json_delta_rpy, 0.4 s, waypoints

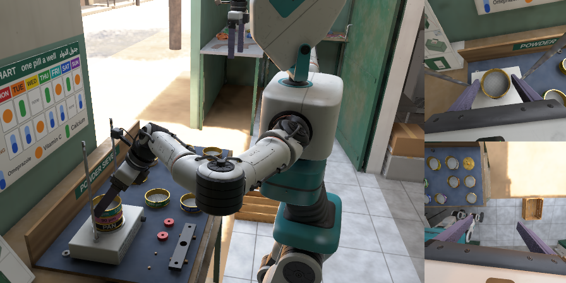R 373 -415 1279, 0 0 -100, 0 -100 0, 128. L 501 375 1003, 57 9 -82, 16 -99 0, 92. Base. Camera -41 1078 1596, 29 -86 -43, -94 -33 3

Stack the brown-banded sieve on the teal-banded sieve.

{"right": {"position": {"x": -0.4, "y": -0.1, "z": 0.1}}, "left": {"position": {"x": -41.9, "y": -9.6, "z": 25.8}, "rotation": {"roll": -0.1, "pitch": -0.1, "yaw": -2.0}}, "base": {"forward": -0.1, "left": 0.0, "turn_left": 0.0}}
